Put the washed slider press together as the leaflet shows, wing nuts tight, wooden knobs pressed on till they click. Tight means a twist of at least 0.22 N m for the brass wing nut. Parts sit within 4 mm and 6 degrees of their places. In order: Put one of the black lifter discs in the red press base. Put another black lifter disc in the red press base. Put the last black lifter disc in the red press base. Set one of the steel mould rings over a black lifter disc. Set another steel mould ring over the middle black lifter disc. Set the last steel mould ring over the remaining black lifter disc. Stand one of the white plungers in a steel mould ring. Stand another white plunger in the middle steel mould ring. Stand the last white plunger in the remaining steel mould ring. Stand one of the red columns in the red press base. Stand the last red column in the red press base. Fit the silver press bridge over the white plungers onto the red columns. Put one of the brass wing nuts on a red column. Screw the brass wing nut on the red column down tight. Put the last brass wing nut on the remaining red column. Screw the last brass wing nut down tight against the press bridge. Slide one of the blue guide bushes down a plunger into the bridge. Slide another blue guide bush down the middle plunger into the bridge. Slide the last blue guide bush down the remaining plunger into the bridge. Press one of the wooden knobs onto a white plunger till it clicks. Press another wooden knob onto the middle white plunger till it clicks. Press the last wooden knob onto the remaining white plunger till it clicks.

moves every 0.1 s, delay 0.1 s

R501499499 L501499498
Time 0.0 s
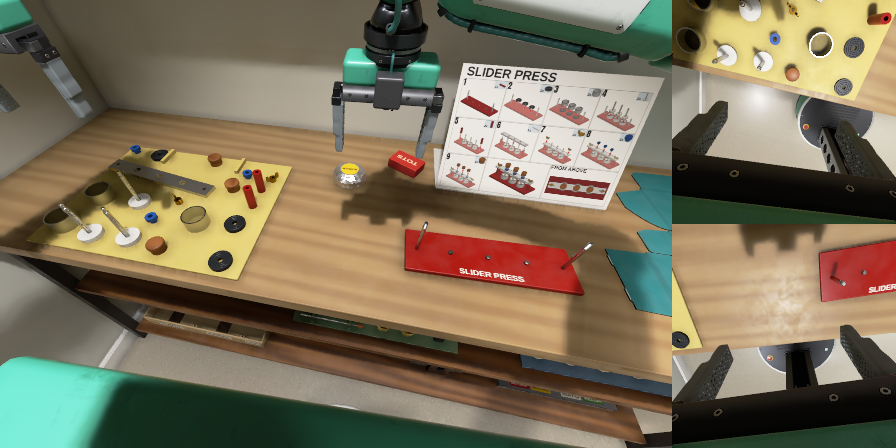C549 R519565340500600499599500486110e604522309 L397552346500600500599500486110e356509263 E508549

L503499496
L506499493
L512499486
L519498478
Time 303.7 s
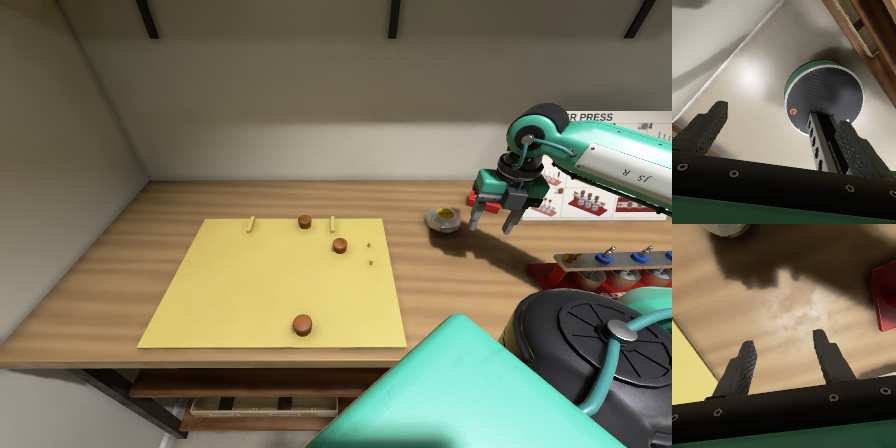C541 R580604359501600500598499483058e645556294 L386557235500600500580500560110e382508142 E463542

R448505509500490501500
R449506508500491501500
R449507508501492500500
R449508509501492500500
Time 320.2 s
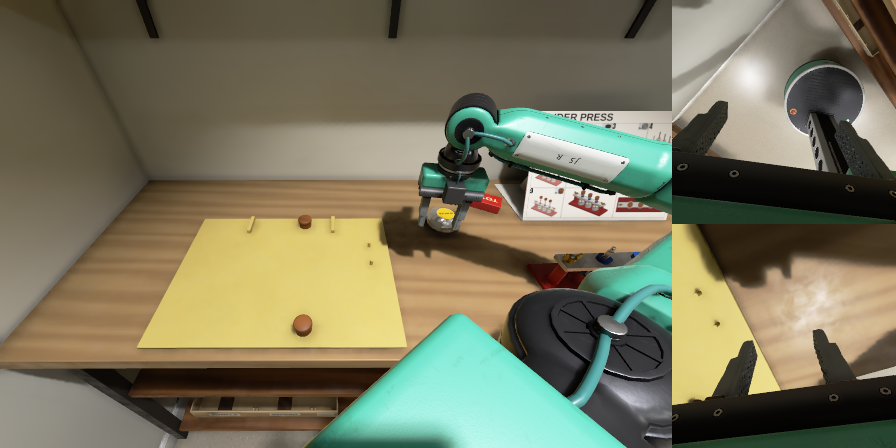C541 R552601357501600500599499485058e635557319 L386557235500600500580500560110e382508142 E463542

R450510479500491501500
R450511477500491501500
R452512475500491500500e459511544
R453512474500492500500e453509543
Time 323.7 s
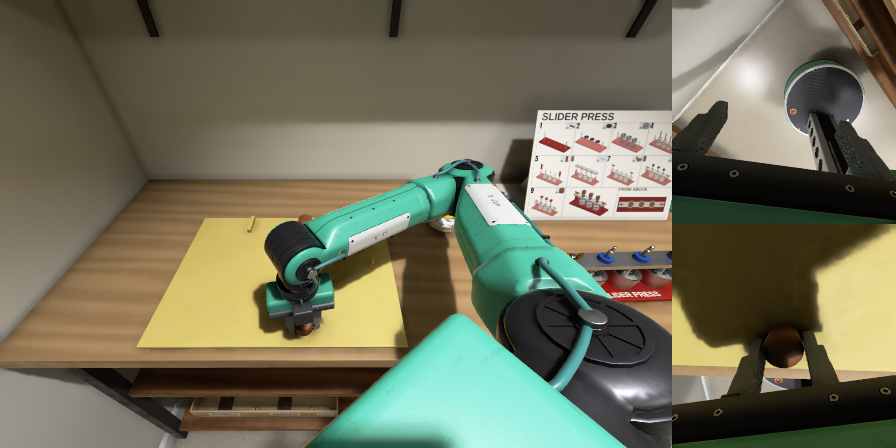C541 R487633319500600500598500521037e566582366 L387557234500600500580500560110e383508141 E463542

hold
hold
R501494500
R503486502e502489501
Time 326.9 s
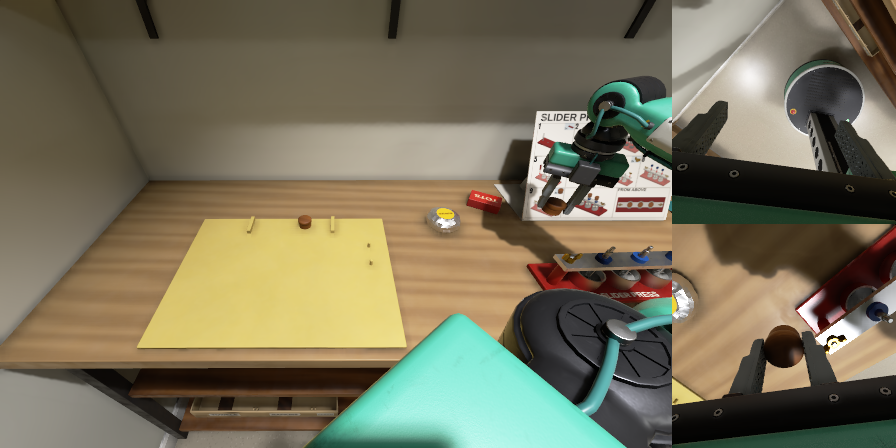C541 R620595365499600500587501450036e647555279 L386557235500600500580500560110e382508142 E463542

R552500486500506499500e501501476
R550501485500506499500
R547502484500506500500
R543502484500505500500
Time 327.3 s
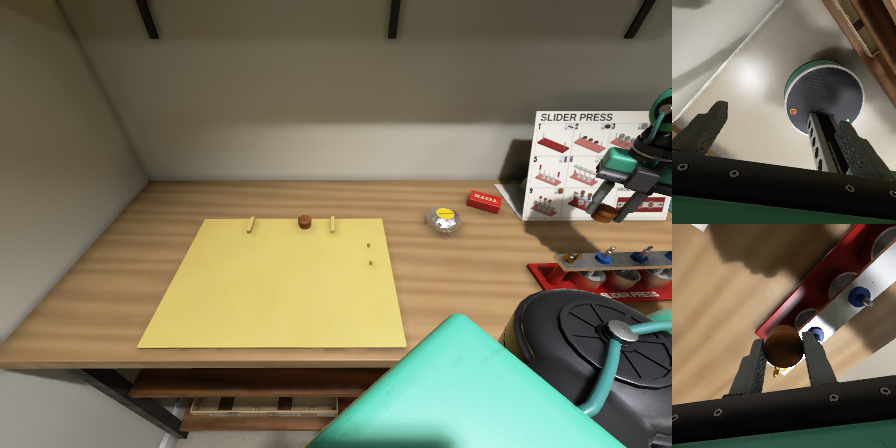C541 R643596359500600500581500442036e648555269 L386557235500600500580500560110e382508142 E463542

R536503486500503499500e499501487
R529505488500502499500e500505491
R520506491500502499500e500505493
R513507494e500501496
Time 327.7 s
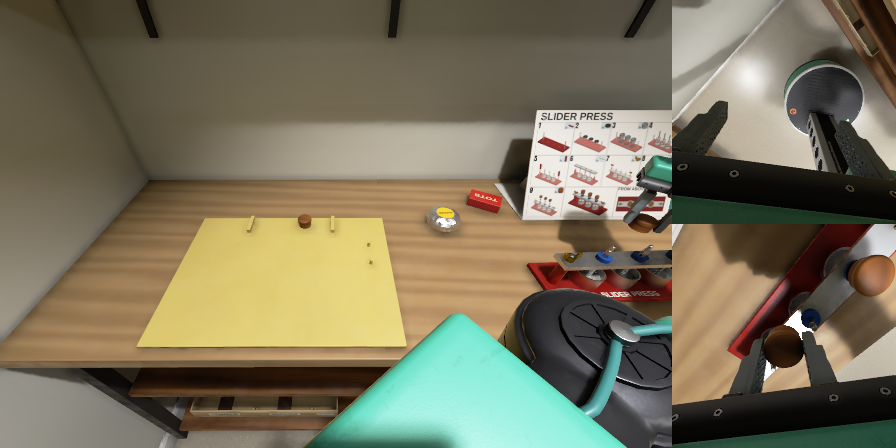C541 R658598354500600500579500438036e647556263 L386557235500600500580500560110e382509142 E463542

R507505496e500502498
R503502498e500501499
R501501499e500501500
Re500500500
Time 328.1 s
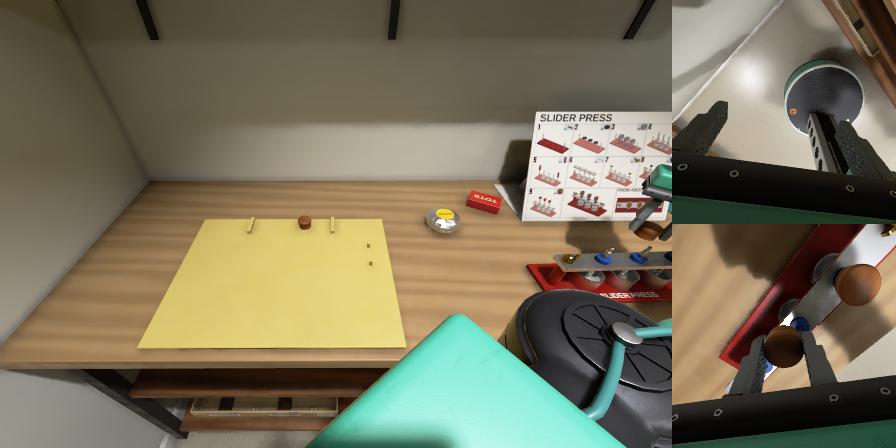C541 R660601352500600500578500438036e647557262 L386558235500600500580500560110e382508142 E463542

hold
hold
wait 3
R499499499
R498499499
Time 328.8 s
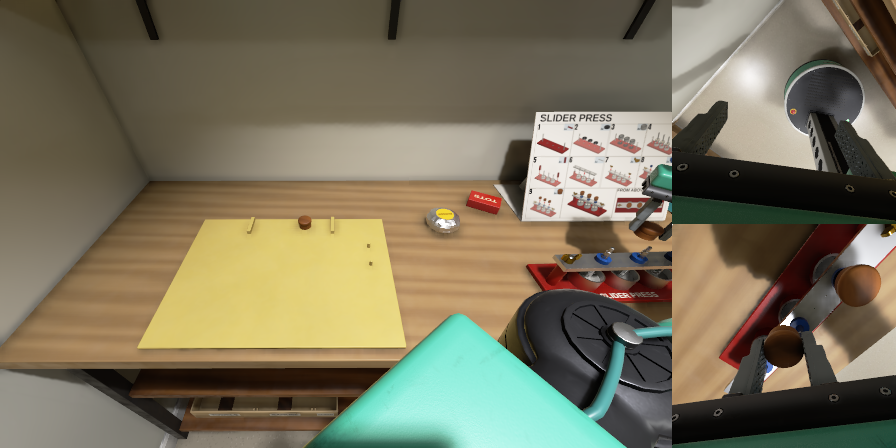C541 R660601352500600500578500438036e647557262 L386558235500600500580500560110e382508142 E463542

hold
hold
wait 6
R503500493
R506502488
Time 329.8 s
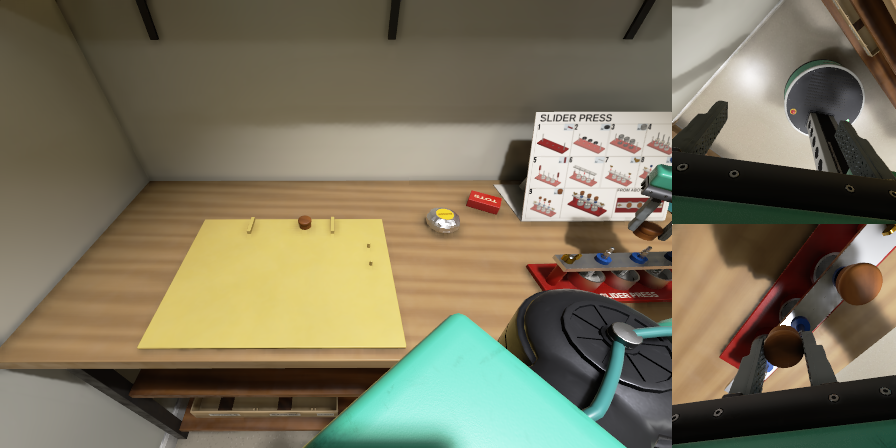C541 R660601352500600500578500438036e647557262 L386558235500600500580500560110e382508142 E463542

R506504487
R504506489
R502507494
R501506498
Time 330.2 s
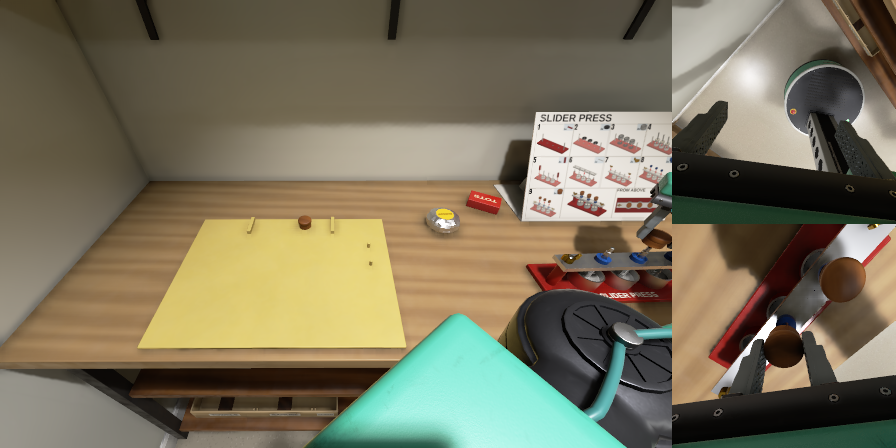C541 R662603348500600500578500438036e647557258 L386558235500600500580500560110e382508142 E463542

R500505500
R499505499
R500507499
R500507500
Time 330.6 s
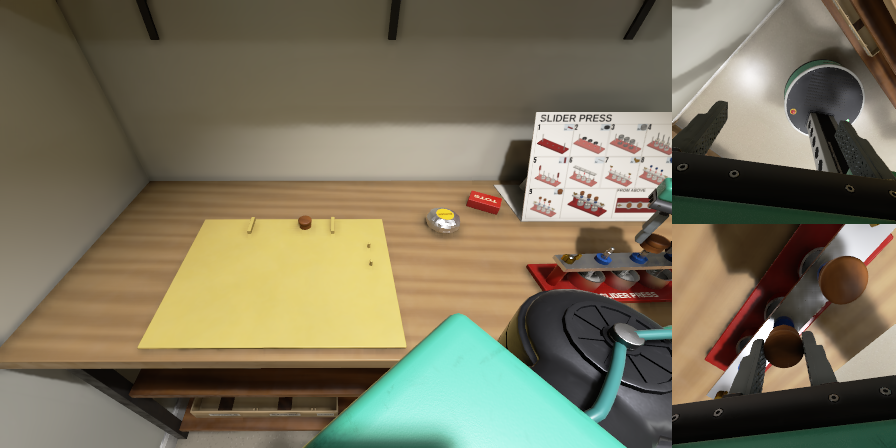C541 R663605347500600500578500438036e647558257 L386558235500600500580500560110e382508142 E463542

R500503500
hold
hold
hold
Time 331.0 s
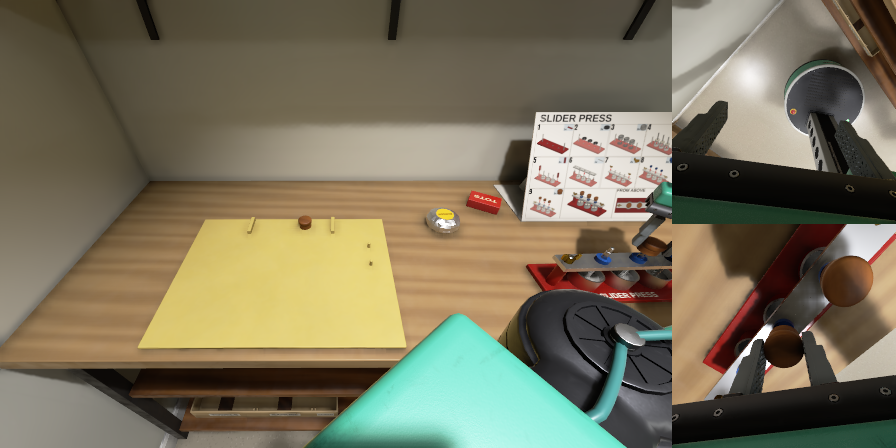C541 R663607348500600500578500438036e647558257 L386558235500600500580500560110e382508142 E463542

R500505499
R500508499
R500511499
R501512500
R501512500
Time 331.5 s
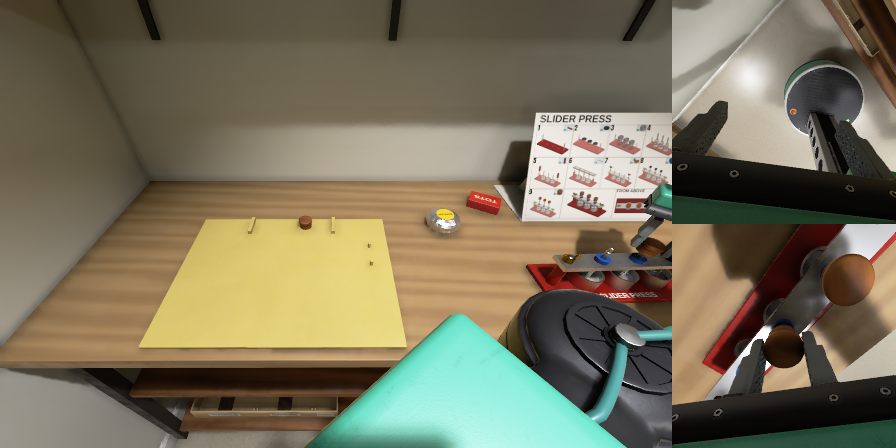C541 R663608348501600501578500438037e648559257 L386558235500600500580500560110e382508143 E463542

R501509500
R501504500e500505500
R501498500
R501493500
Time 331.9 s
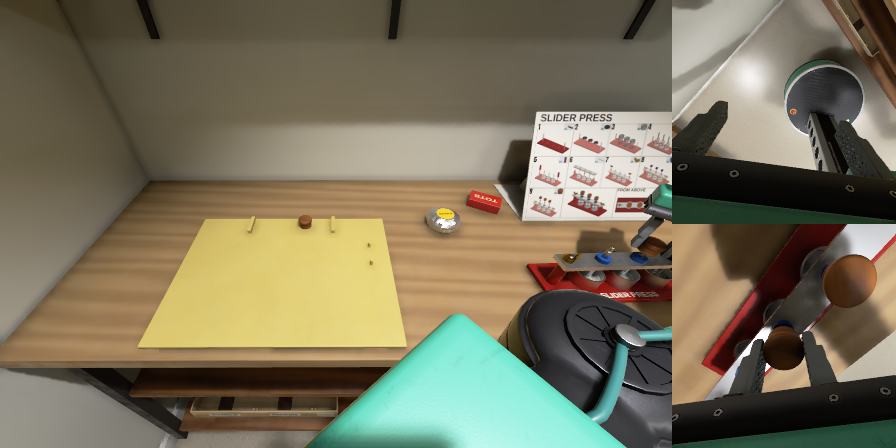C541 R663607347500600500578500438036e647558257 L386557235500600500580500561110e382508142 E463542

R500488499
R499488499
R499490499
R500494499
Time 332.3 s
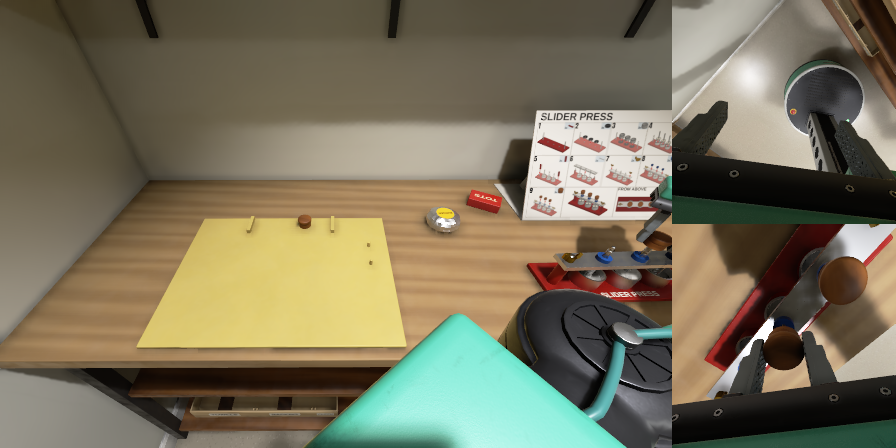C541 R663604347500600500578500438036e647557257 L386557235500600500580500560110e382508142 E463542

R500497499
hold
hold
R500503499
R500508499
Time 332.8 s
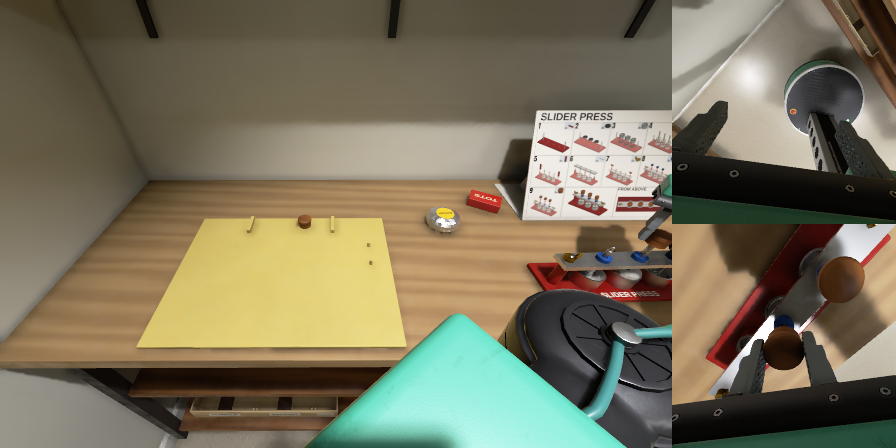C541 R663603347500600500578500438036e647557257 L386557235500600500580500560110e382508142 E463542

R499509499
R499508499
R500505499
R500502500
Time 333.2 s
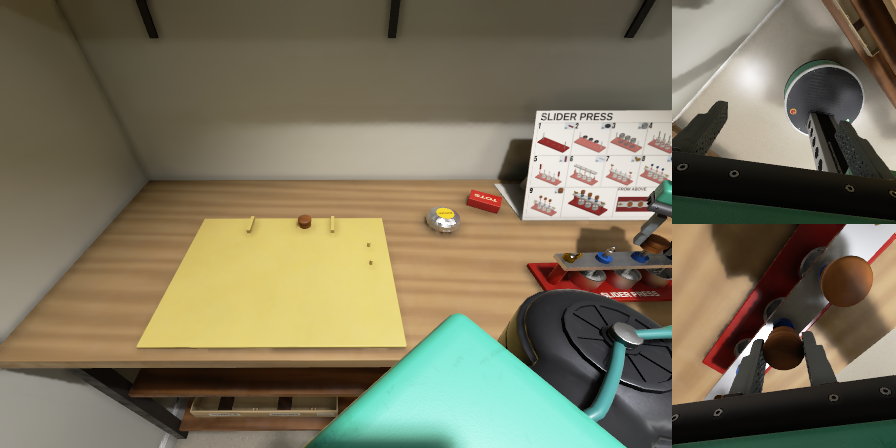C541 R662607347500600500578500438036e647557257 L386557235500600500580500560110e382508142 E463542

hold
R499500499500501500511
hold
hold
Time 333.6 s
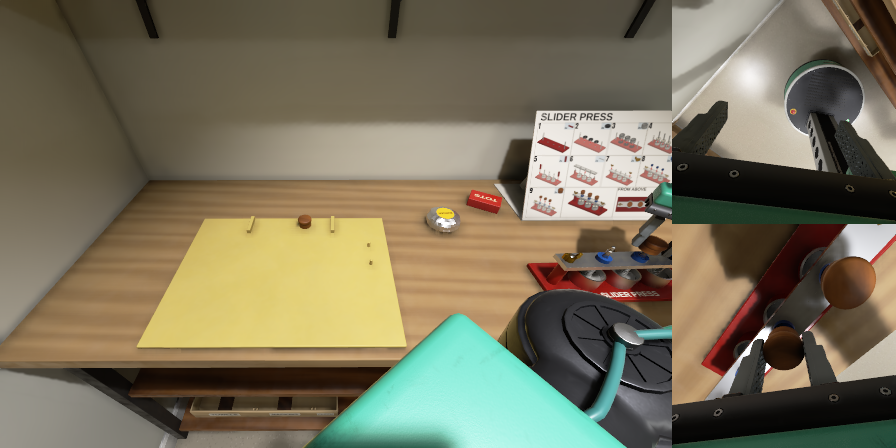C541 R663607347500600500578500437036e647558257 L386557235500600500580500560110e382508142 E463542

hold
hold
hold
hold
R500493499
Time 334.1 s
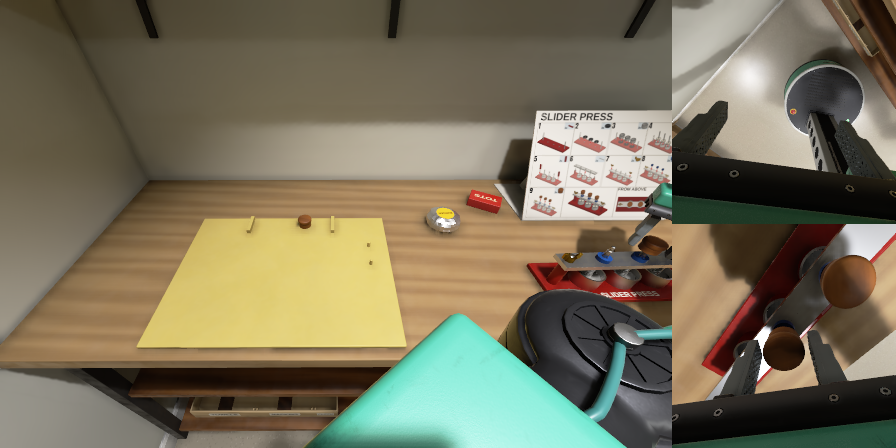C541 R663608347500600500578500437047e647558257 L386557235500600500580500560110e382508142 E463542

R499485500e500500500
R496475500500499500500
R491469501
R479474505500498500500
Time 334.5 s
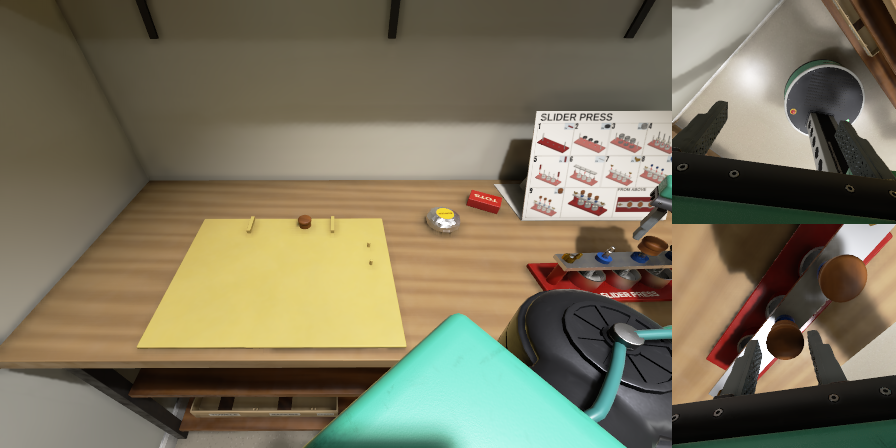C541 R662602347500600500578500437047e647557257 L386557235500600500580500560110e382508142 E463542

R467485508500497500506
R456494511500496500500e501500509
R450499513500495501504e502505513
R447501514500494501500
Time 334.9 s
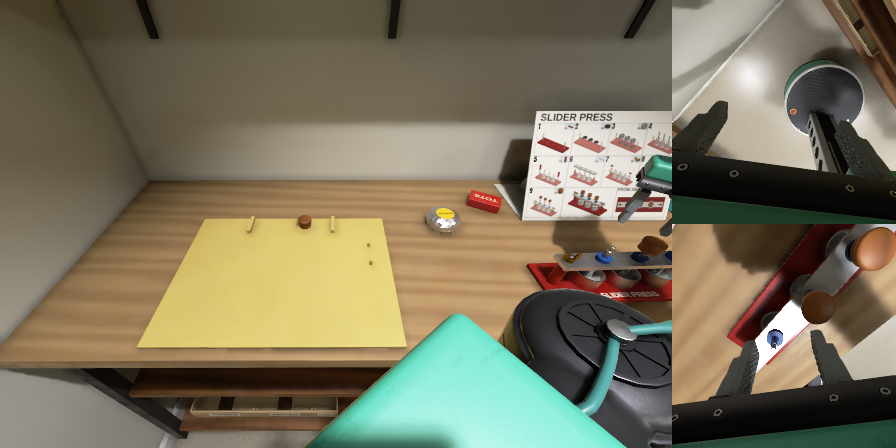C541 R649594351501600500580499441053e647554260 L386557235500600500580500560110e382508142 E463542

R447501514500494500500
R447501513500494500500
R447501513500493501500e500503528
R447501514500492501500e500505530
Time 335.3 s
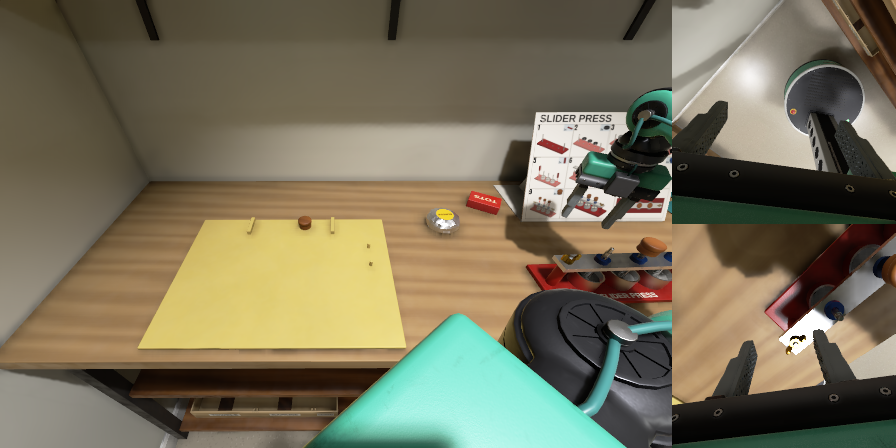C541 R626596357501600500585499448058e648554269 L386558235500600500580500560110e382508142 E463542

R448500514501492501500e498503533
R448501513500492501500e496501537
R447501513500491500500e494502541
R447501513500491500500
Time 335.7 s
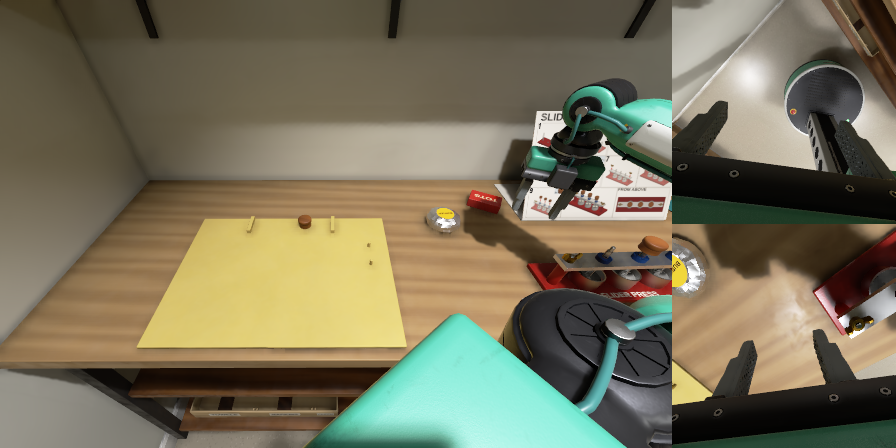C541 R603596364500600500591500459058e647555284 L386557235500600500580500560110e382508142 E463542

R448502513500491501500
R448502513500491501500
R448503513501491501500
R448504513501491500500
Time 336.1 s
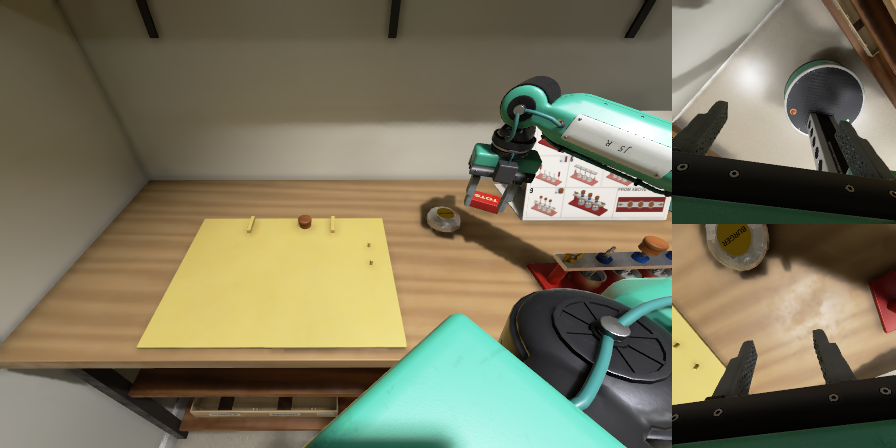C541 R579597370500600500596500472058e642555304 L386557235500600500580500560110e382508142 E463542

R448505512500491500500
R448506513500491501500
R448507513500491501500
R448508512500492500500
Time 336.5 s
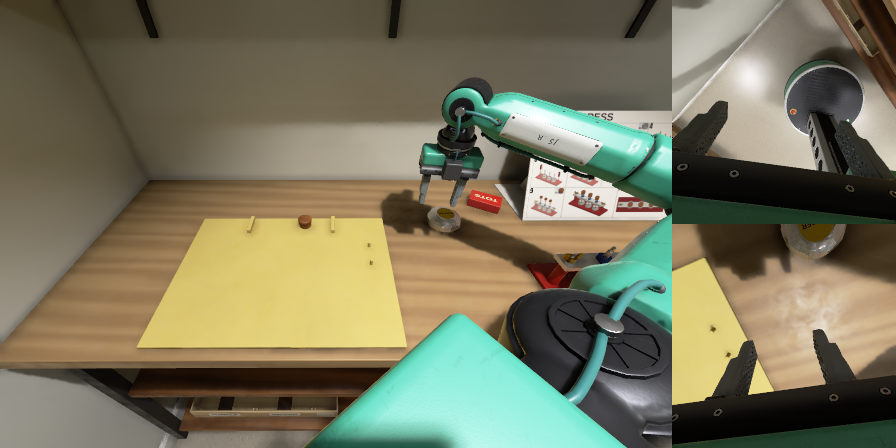C541 R556599376500600500599500485058e632558325 L386557235500600500580500560110e382508142 E463542

R449508512501492500500
R449509513501492500500
R449510512500492501500e461508536
R449511512500492501500e459505533
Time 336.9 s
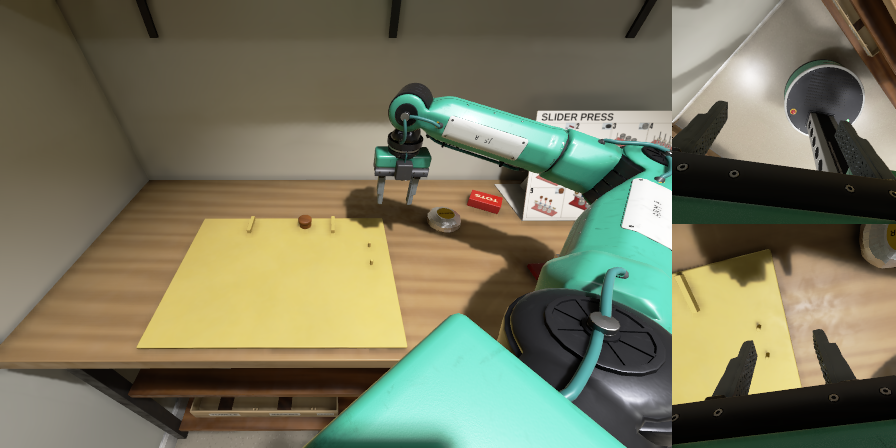C541 R534604383501600500600499498058e616564344 L386557234500600500580500560110e382508141 E463542

R450511513501492500500e458507530
R450513513501493500500
R450514512501494501500
R450515512501494501500
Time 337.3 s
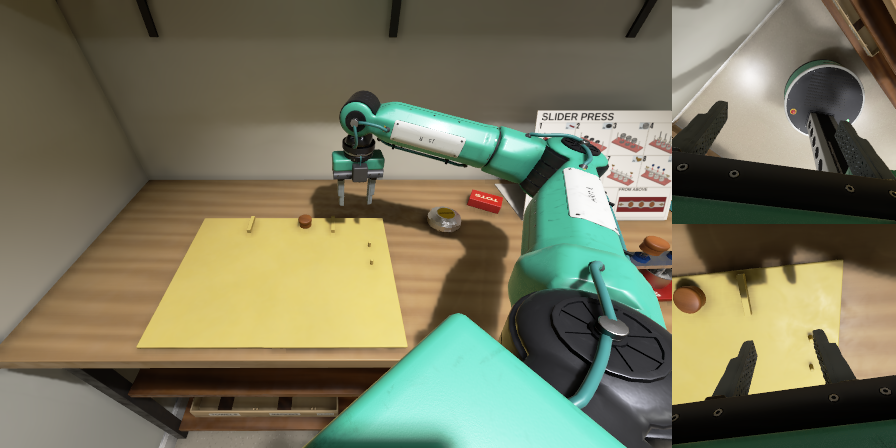C541 R511609389501600500600499510058e597567357 L386557234500600500580500560110e382508141 E463542

R451515512500494500500
R455515511500495500500
R460515510501496500500
R469515508
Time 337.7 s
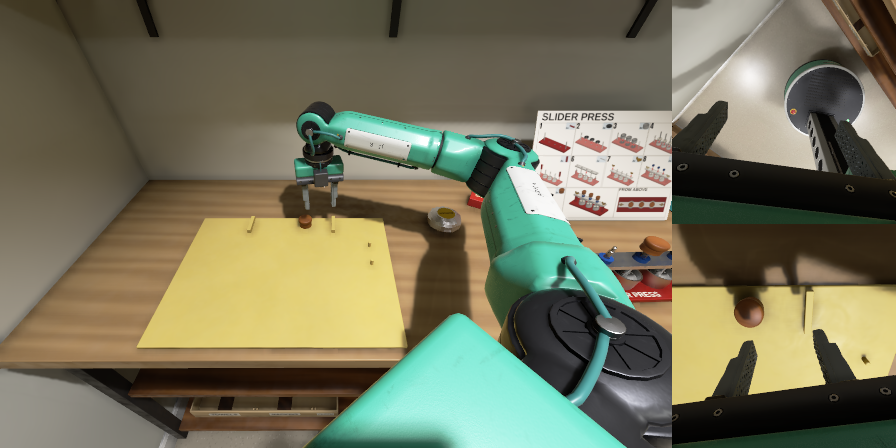C541 R490616394501600499598500518058e577571365 L387557234500600500580500560110e383508141 E463542

R479514506501499501500
R489511503
R495506501
R498502500
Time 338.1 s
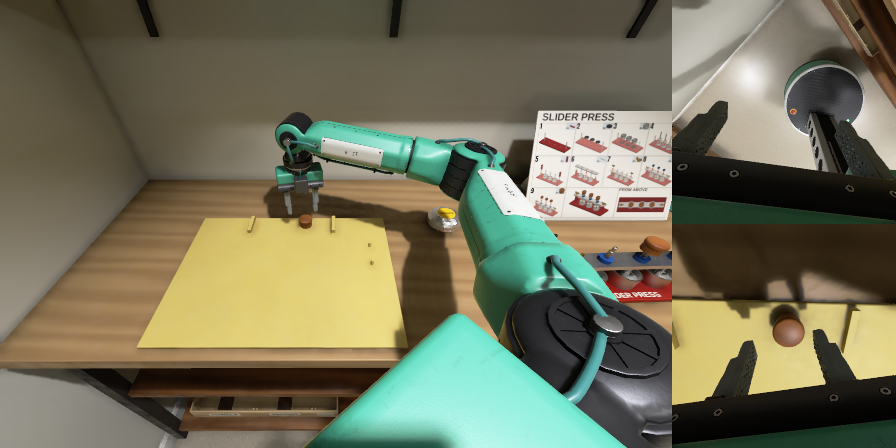C541 R480623397500600500598500521058e567574367 L387557234500600500580500560110e383508141 E463542

R500500500500499500500
hold
hold
hold
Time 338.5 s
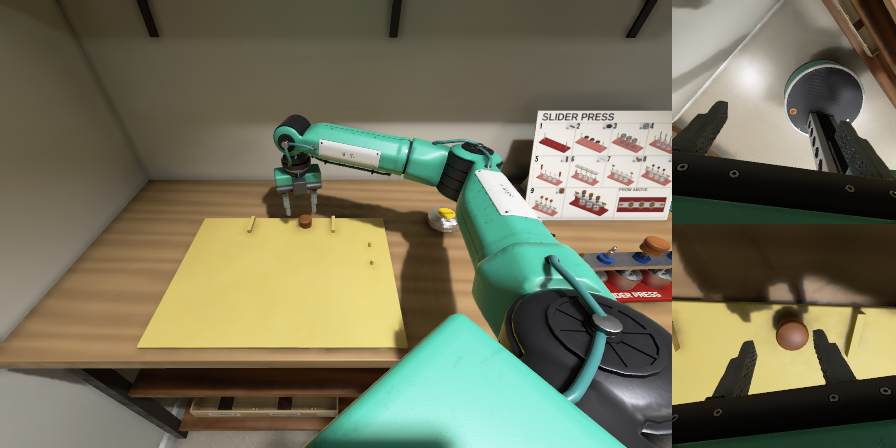C541 R479623398500600500598500521058e566574367 L387557234500600500580500560110e383508141 E463542

hold
R502499499
hold
R502499499
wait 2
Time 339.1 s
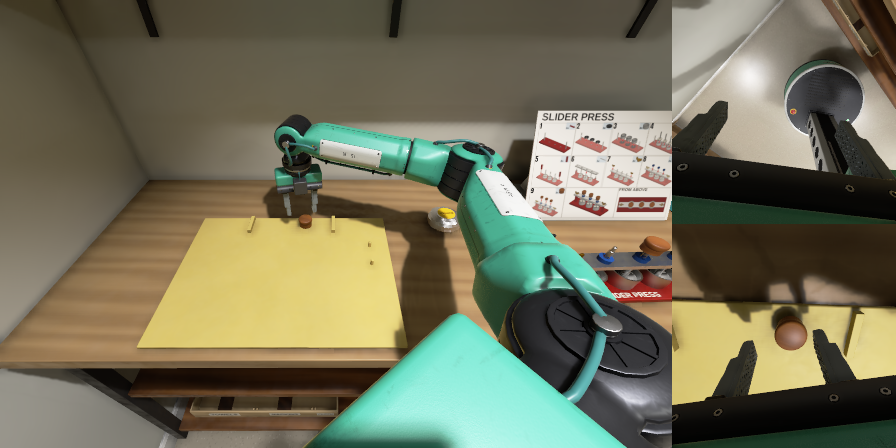C541 R479623398500600500598500521058e566574367 L387557234500600500580500560110e383508141 E463542

hold
R504504498
R507510496
R506516497
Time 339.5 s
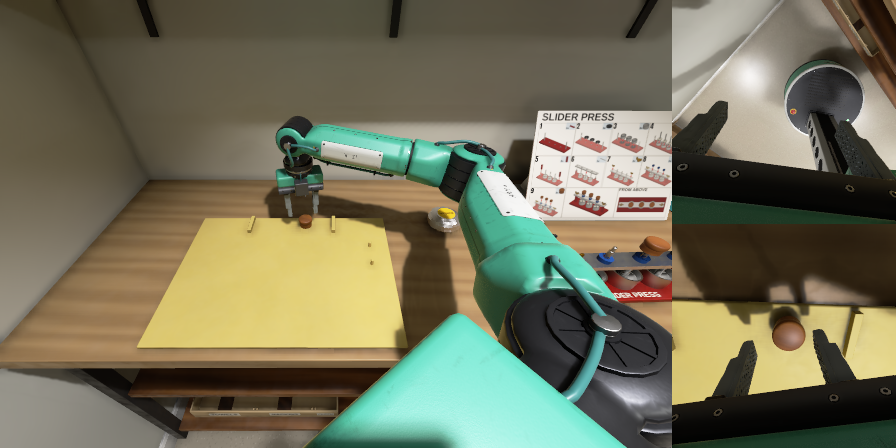C541 R480625397500600500598500521058e567574367 L387557234500600500580500560110e383508141 E463542

R503519498
R501515499
R501508499
R501503499
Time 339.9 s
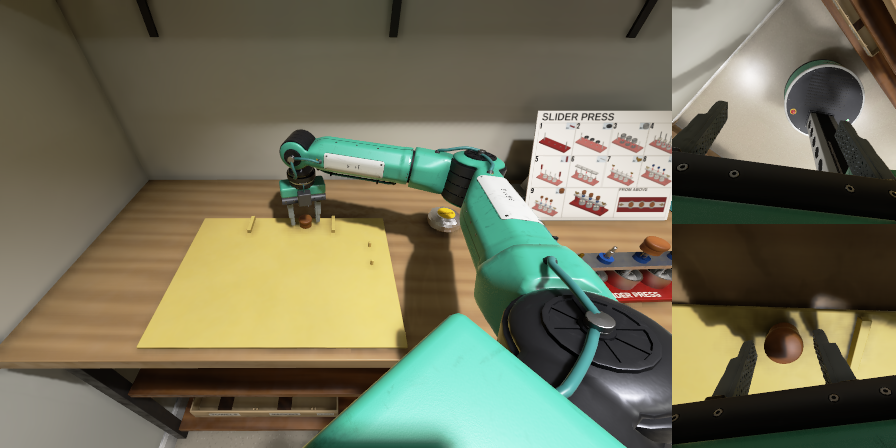C541 R481632397500600500598500521058e568577366 L387557234500600500580500560110e383508141 E463542

hold
hold
R500499500500500501468
hold
hold
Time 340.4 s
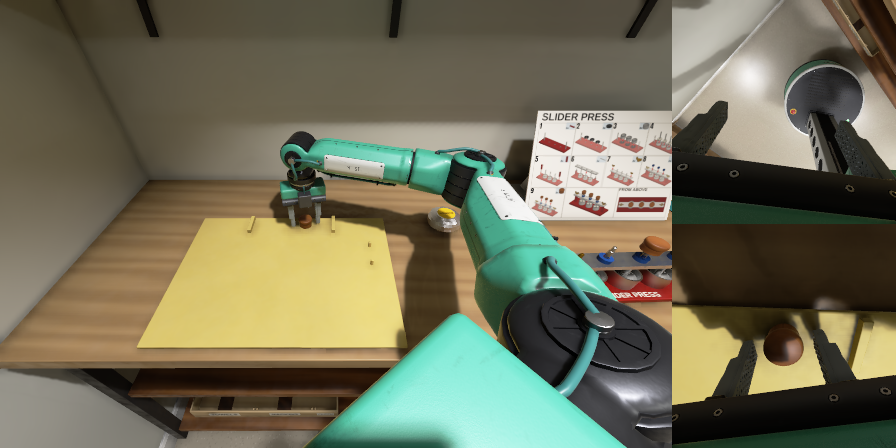C541 R481633397500600500598500521057e569577366 L387557234500600500580500560110e383508141 E463542

hold
hold
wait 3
R502493499
R504485498
